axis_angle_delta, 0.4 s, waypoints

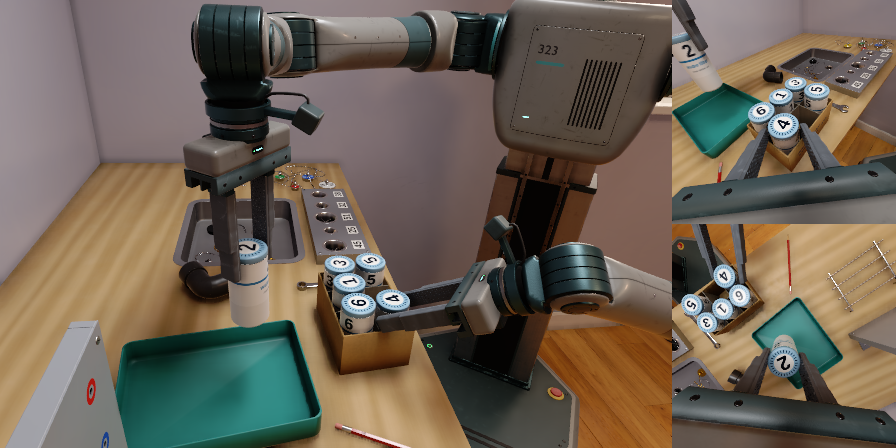R 752 -307 217, -1 1 -100, 100 -5 -2, 51. L 595 -148 95, -4 -82 -57, -100 5 -1, 60. Camera 1148 5 535, -80 -38 -46, -46 89 6

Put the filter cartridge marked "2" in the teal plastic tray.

right position: 3.8 -2.2 -6.5; rotation: -0.52 -0.77 -0.38 0.8; gripper: 4.3
left position: -0.1 0.1 -0.3; rotation: 0.89 0.41 -0.17 0.6; gripper: 6.0
